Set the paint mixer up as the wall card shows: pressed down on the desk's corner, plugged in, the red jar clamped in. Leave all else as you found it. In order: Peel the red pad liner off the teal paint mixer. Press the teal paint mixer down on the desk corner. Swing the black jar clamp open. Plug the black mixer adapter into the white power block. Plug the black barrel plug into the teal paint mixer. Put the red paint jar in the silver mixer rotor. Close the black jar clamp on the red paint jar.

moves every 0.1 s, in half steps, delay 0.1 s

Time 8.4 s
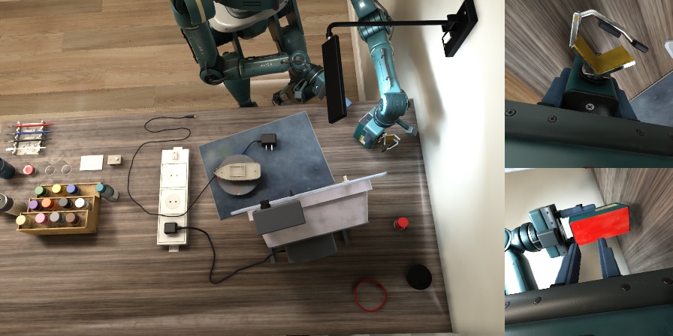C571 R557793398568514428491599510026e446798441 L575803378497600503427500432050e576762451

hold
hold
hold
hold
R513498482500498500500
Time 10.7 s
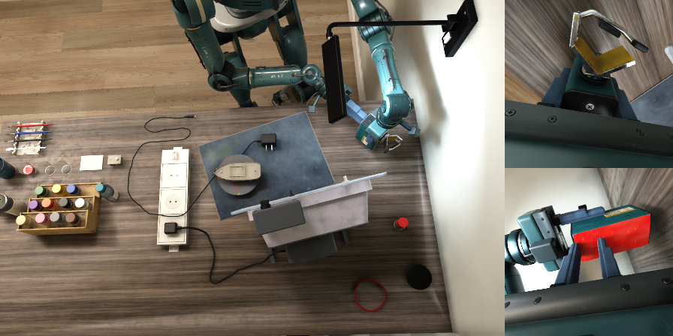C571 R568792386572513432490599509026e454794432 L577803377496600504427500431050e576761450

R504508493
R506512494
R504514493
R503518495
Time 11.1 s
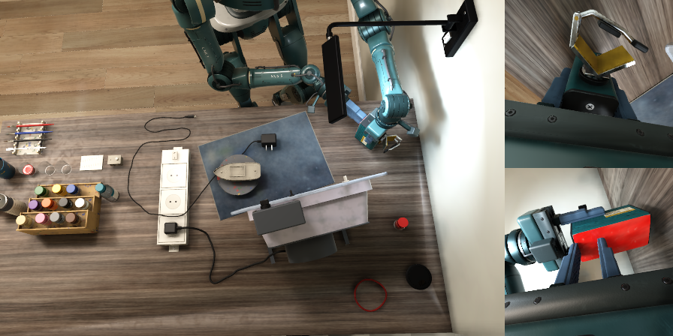C571 R568793386572513432491599509026e454795433 L577803377497600504427500431050e576761450

R503522495
R503526495
R501528494
R501532494
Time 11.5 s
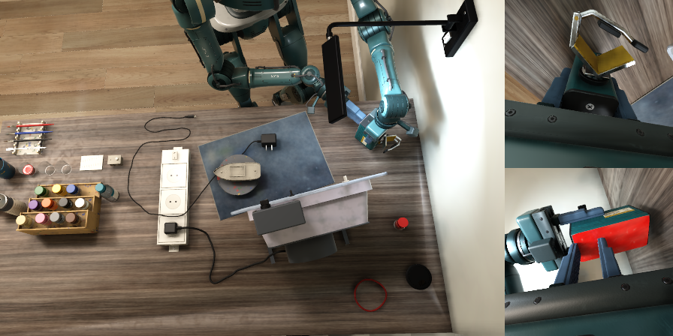C571 R568794387572511431492599508027e454795434 L577804377498600504427501431050e576762451

R501536494
R501540494
R501540494
R501538494
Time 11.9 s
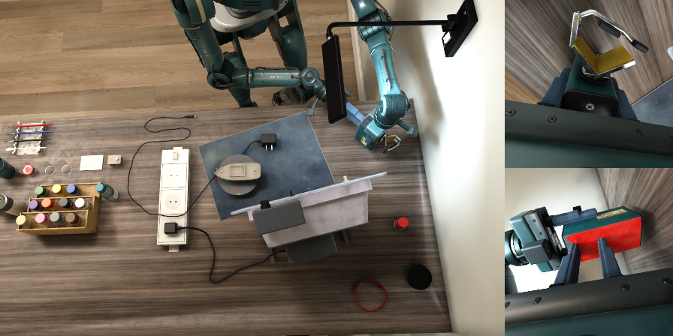C571 R568798387572511431492599507027e453795435 L577804377498600503427501432050e576762451

R502536497
R502532497
hold
hold
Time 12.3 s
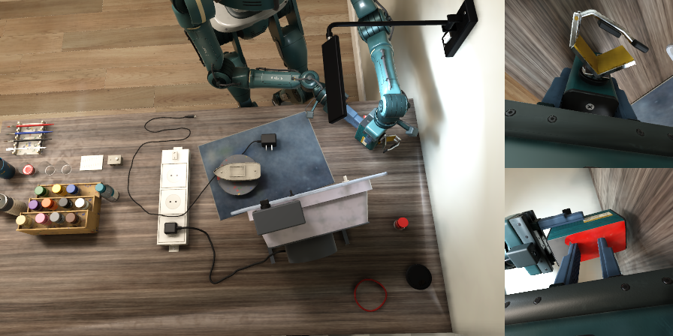C571 R568802387572511431492599508027e453795436 L576804377498600503427501432050e576762451

hold
hold
hold
hold
R488496512500500500506
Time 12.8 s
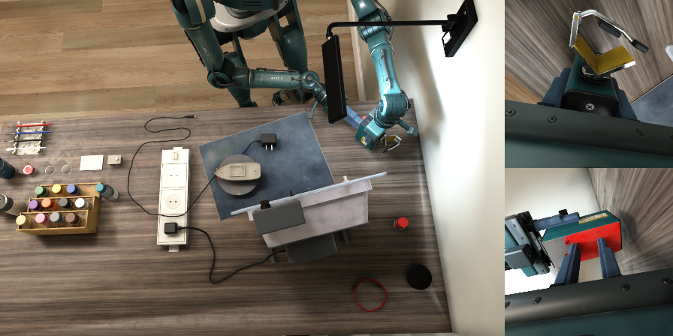C571 R568804387572512431491599508026e454796436 L576804377498600503427501432050e576762451

R477490521498498496500
R482470517494498491500
R492456505490500489500
R508466491491502492500
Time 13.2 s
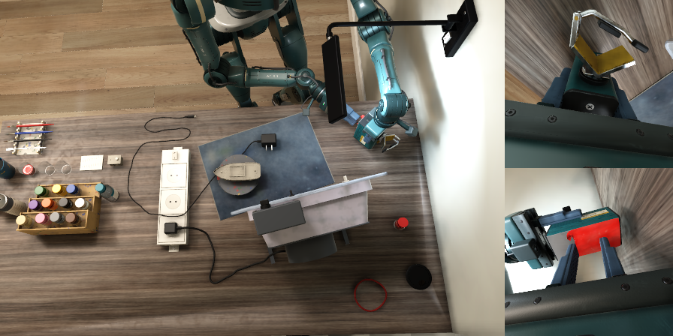C571 R564801390573508432494600506032e450797437 L575803378497600504427500432050e575761450

R516484482496502495500
R513494487
hold
hold
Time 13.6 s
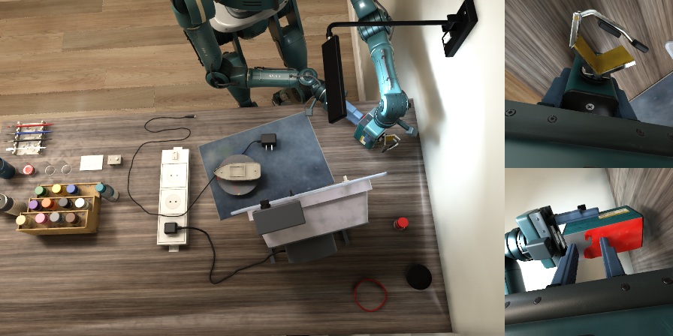C571 R567796387572502431498600502032e452796436 L576803378497600504427500432050e575761450

R505502503498500499468
R510504506
R509506505
R502506501
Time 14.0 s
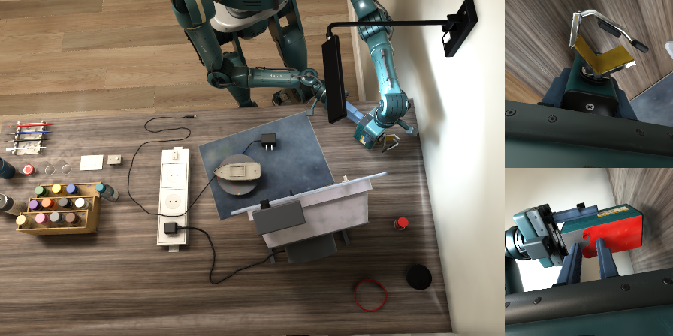C571 R568796388572502431499600501018e453796437 L575803378497600504427500432050e575761450

R500508500
R496510502
R480510513
R460510530
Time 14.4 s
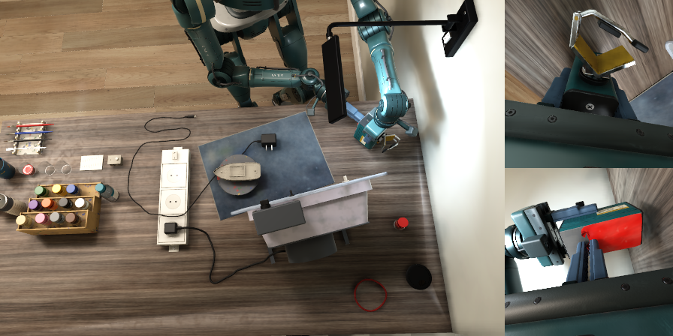C571 R568796388572501431499600501005e454796437 L576803378497600504427500432050e575762450

R435510549
R406510569
R378510591e373522542
R354510610e348520533
R500500500500500500500e500500500
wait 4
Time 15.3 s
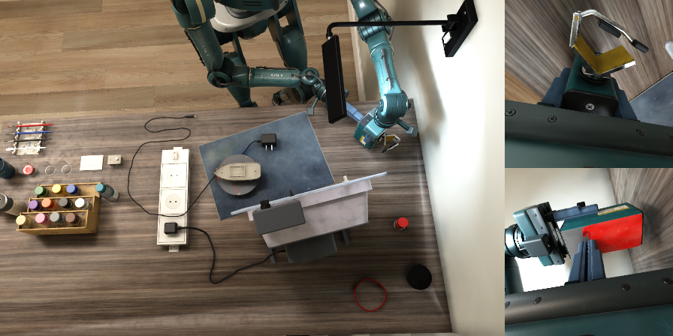C571 R568796388572501430499600500002e453796437 L576803377497600504427500432050e575762450

R495504504
R490504508
R486506510
R485508512
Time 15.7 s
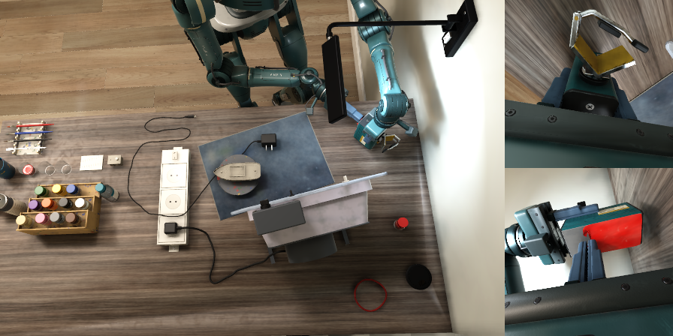C571 R567796389572501430499600500002e452796437 L576803378497600504427500432050e575762450

R482510515
R478512517
hold
R478514517
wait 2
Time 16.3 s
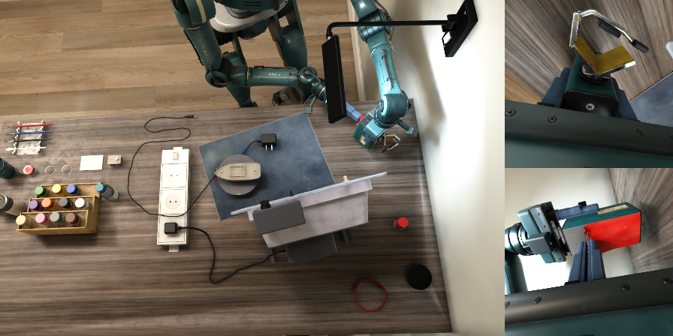C571 R566796390572500431500600500002e451796437 L576803378496600504427500432050e575762450

R477510519 L500490500
R475508522 L500484500
R472504523 L500478500
R471500524 L501472498
R469496528 L501468498
R468490529 L501462498
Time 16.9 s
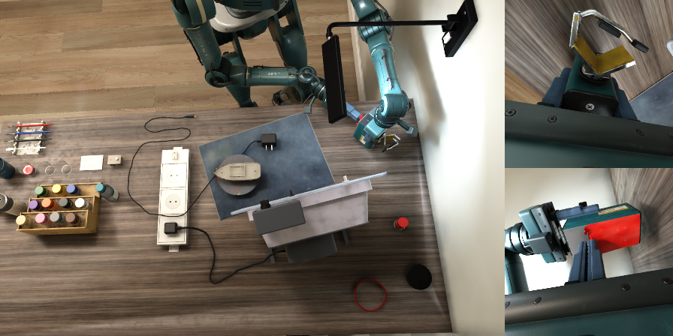C571 R566796390572500430500600500002e451797438 L575803378496600505427500432050e575761450

R467486531 L502456497
R466482533 L500452496
R466482533 L501452494
hold
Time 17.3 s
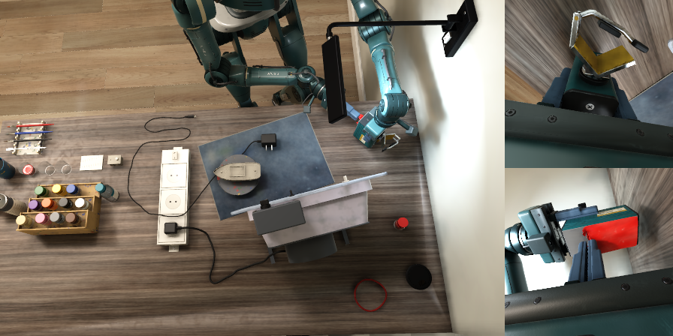C571 R565796390572501430498600500002e450797438 L575802379496600506427501432050e576761450

hold
R468480532502500497508
hold
hold
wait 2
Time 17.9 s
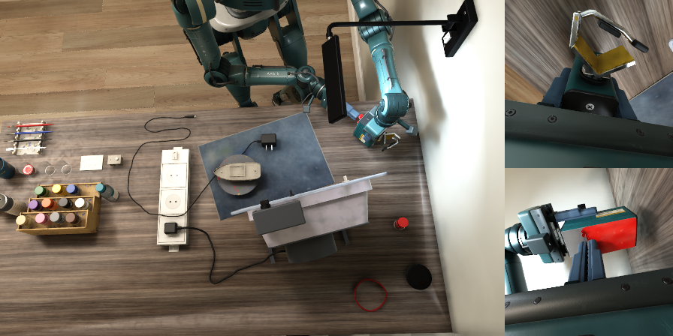C571 R565796390572501430498600499002e450797438 L575802379496600506427501432050e576761450

R471480532502498497500
hold
hold
hold
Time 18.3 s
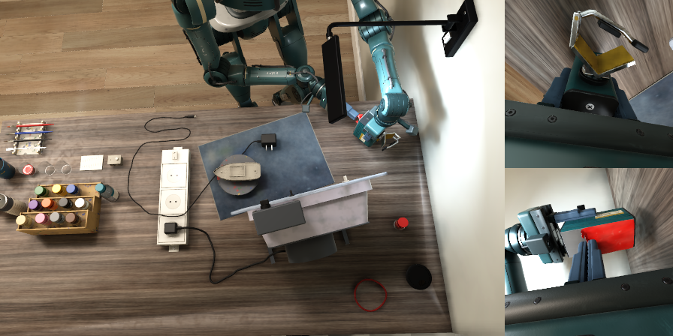C571 R564796391571502430497600499002e449797438 L575802379496600507427501431050e576761450

hold
hold
hold
R486482522
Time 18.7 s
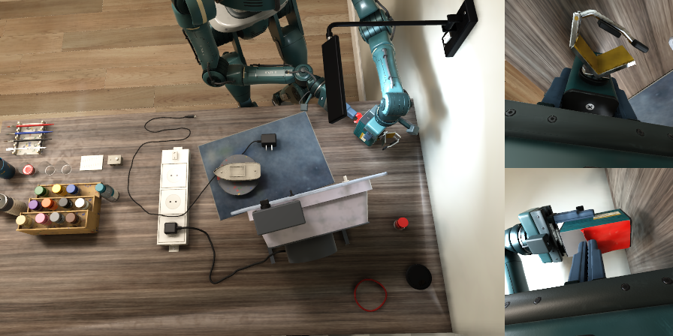C571 R563796391571502430496600500002e448797439 L575801379495600507427501432050e576761450

R487484520501498494500
hold
hold
hold
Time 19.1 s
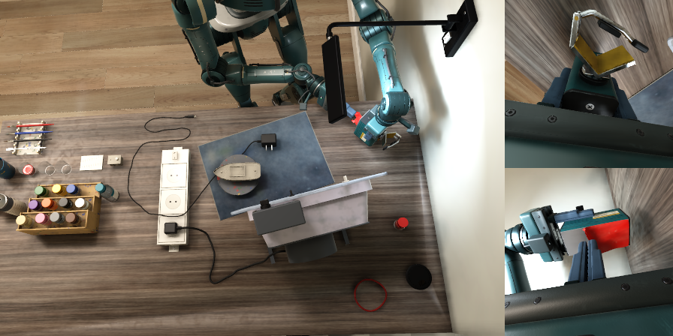C571 R562796392571502430497600500002e447798439 L576800379496600507427501432050e576761450

hold
R495492511
hold
hold
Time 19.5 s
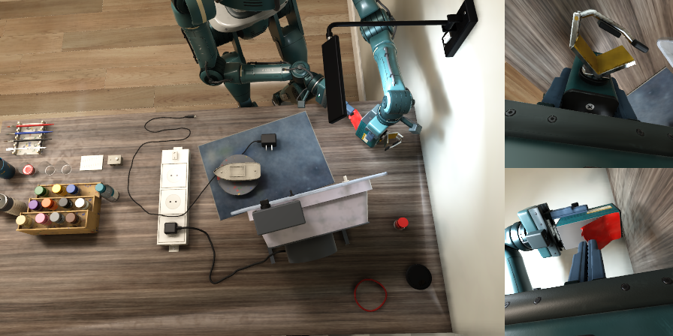C571 R560794394572502430498600501002e445797441 L576796377497600503426500432050e576759449

hold
hold
hold
hold
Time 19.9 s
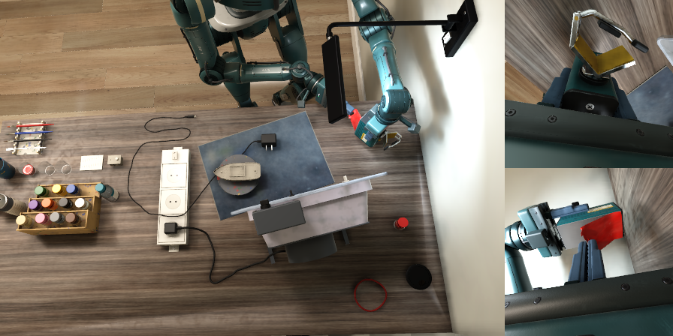C571 R560794394572501431499600500002e446798440 L575797377497600504427500432050e576759449

R484500511
R466502524
R460502527e460502501
R455506531e455500496
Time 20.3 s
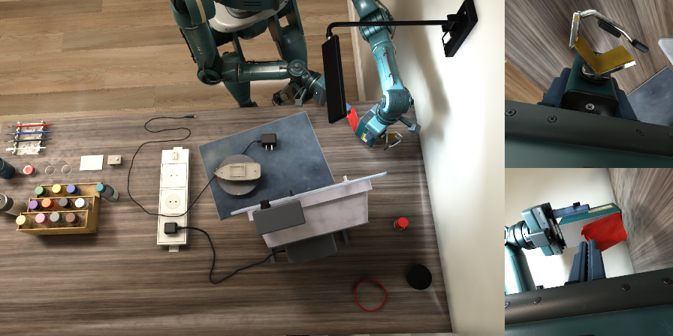C571 R558794396572501431499600500002e443798442 L576797377496600504427500432050e576760449

R453508530e454500495
R457510528e460500501
R470508519
hold
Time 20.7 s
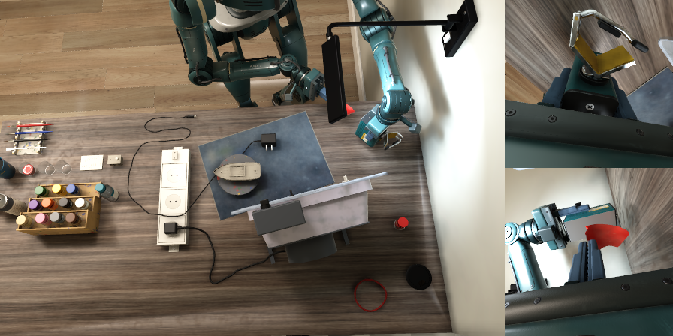C571 R550795402572501431499600500002e434798441 L576797377496600504427500432050e576760449

hold
hold
hold
hold
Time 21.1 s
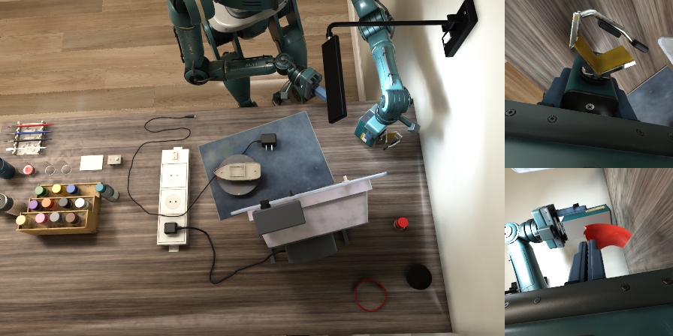C571 R547796403572501431499600501002e432798442 L575797377497600504427500432050e576760449

R503496499
R504496498
R504496498
hold
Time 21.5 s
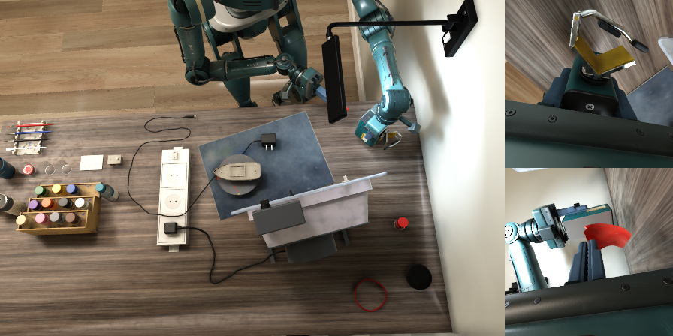C571 R548796403572501431499600500002e433798441 L575797377497600504427500432050e576760449

hold
R500500500499500502500 L499498502497500501500
R499504497493496512500 L500498507485494502500
R500508496487490525500 L502500513470486503500
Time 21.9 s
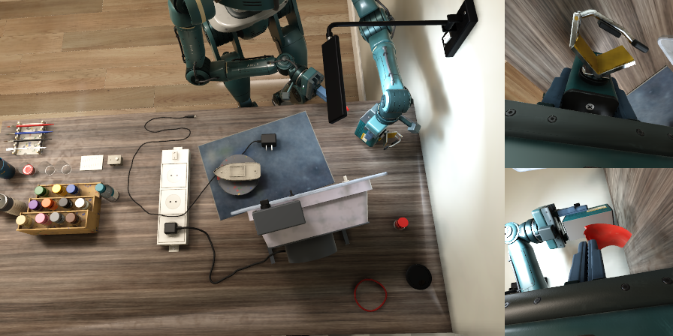C571 R548795403572501431498600500002e433798441 L575797378497600503427499432050e576760450

R501514491479486538500 L502500520455480505500
R498518487473484547500 L501498524442476506500
R498522485472482553500e492476429 L504498531437474506500
R498524485470482557500e499470422 L508496529436472501500
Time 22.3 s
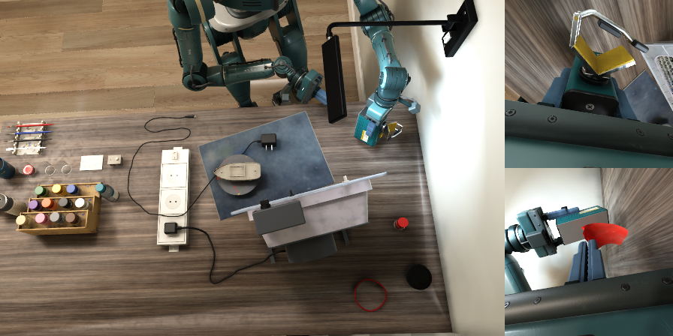C571 R548798401577511437473595484002e431796434 L576797381495595469438473427050e580775468

R496522483470482557500e505468423 L518496525436472489500
R494522482470482557500 L528498527441474478500
R494522482470482557500 L537498520450480462500
R495520478470482557500 L541508521460486447500
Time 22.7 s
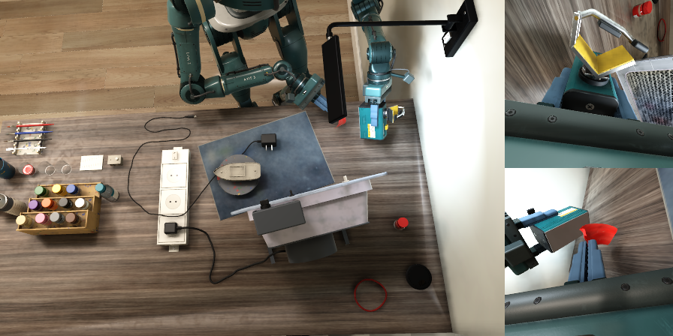C571 R548803398576530443442570460002e431790418 L581796386511570429449443436050e577789494

R495520481471482555500 L538510519466502441500
R497520479468480555500 L531522526471520440500
R496520476468482555500 L525532532476532440500e520482593
R497522479471484555500 L523534535477540441500
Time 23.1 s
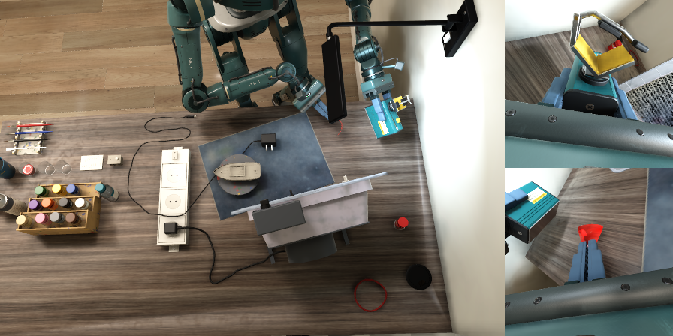C571 R546808394568548444427531438002e436782406 L588796389533537413426452452050e573792512

R500528486478488540500 L522540540480546441500
R504530486486492522500 L528558550486546439500
R506534487 L529566560484556431500
R504494505503502495500 L509502496510482522500 B500500500
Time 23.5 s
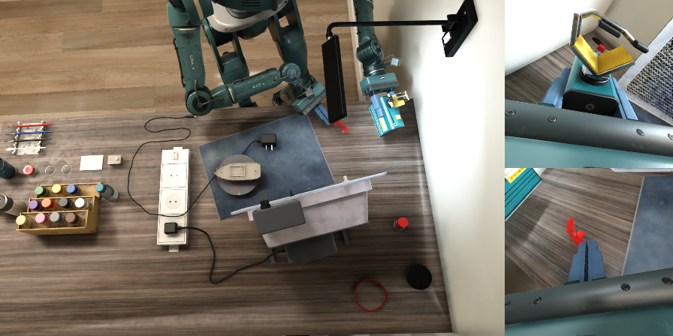C571 R544812392559557443429503429002e441778402 L589795392518510402404481480050e577789522

hold
R509482515503500495500
R510490511
L476458483487506502500
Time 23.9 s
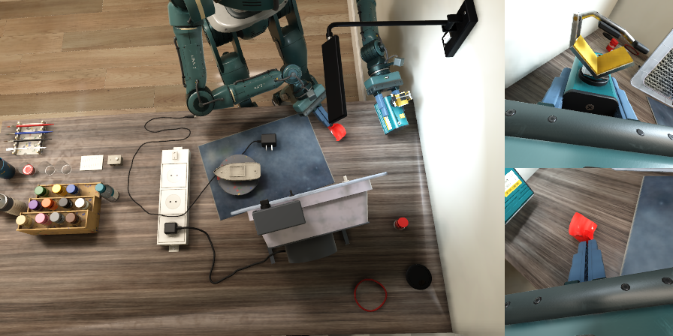C571 R544812392559557443428504430002e440778402 L593801394528521406409475467050e577789522

hold
hold
hold
hold
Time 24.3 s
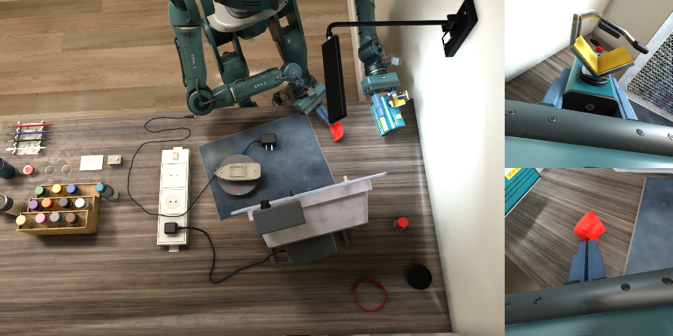C571 R545811393559557443428505430002e440778402 L590795391525516404408472472050e576789520

R499510497499500502528
R500518493497498505500 L502502504499502497500
R501522494494498506500 L507510516495512485500
R501520494495498504500 L511520528492524471500
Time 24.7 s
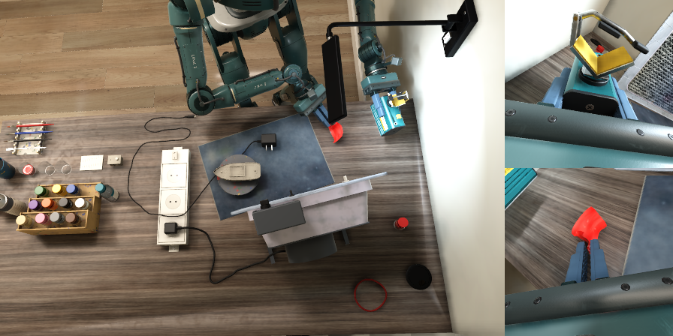C571 R545814392559557443429503430011e441778402 L590796391524516404408473472050e576789520

R501512498 L513526536492530467500
L511528535494528468500
L508530526495520478500
L507532516497512486500
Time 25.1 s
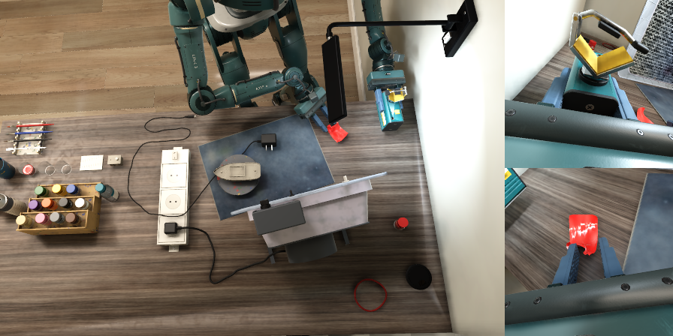C571 R545816391558557442429500429030e441779402 L592801398507507400400494493050e579786527

L501516506
hold
L500498500
hold
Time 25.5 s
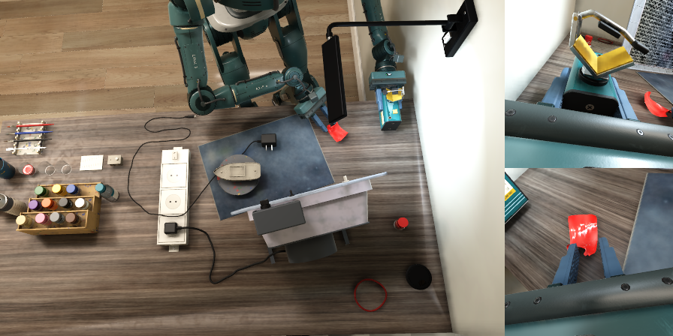C571 R545816391558557442429500429030e441779402 L593806400502506400400500498050e578786528

hold
hold
R497500501
R496502502
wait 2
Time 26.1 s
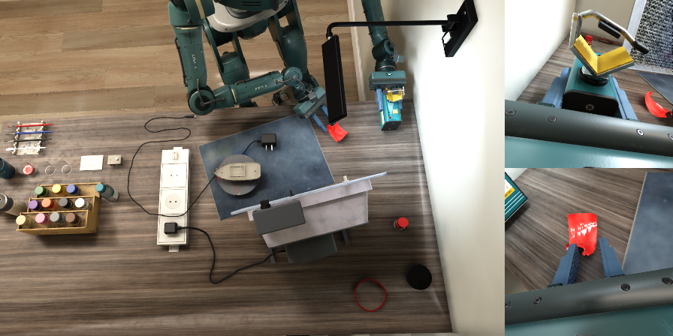C571 R545817392558557442429500429030e441779402 L593806400502506400400500498050e578786528

L500502500
R500498500 L498504499
R499482502 L498504499
R497462505 L497504501
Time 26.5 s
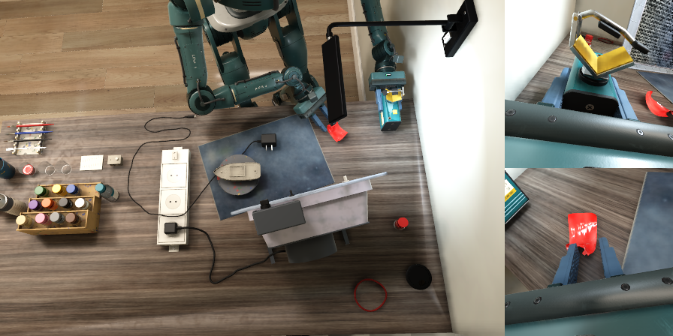C571 R544816392558557442429500429030e441779402 L593807400502506400400500498050e577787528

R504444509500494500500
R518434513500484500500
R546442521500468500500
R570454527498454499500
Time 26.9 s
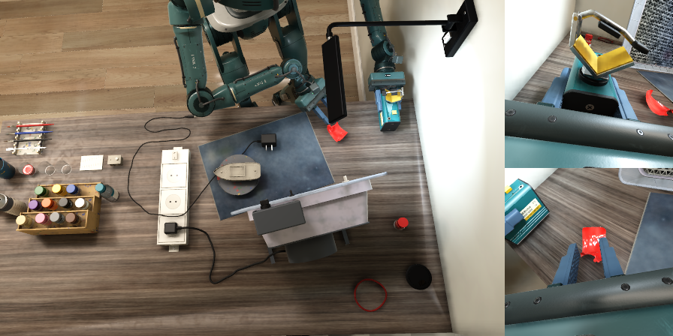C571 R547804394563557447436500423030e441775399 L593808400502506400400500498050e577787528

R582462532499448497500
R582466534501446498500
R582468534501444498500
R579468532499446497500
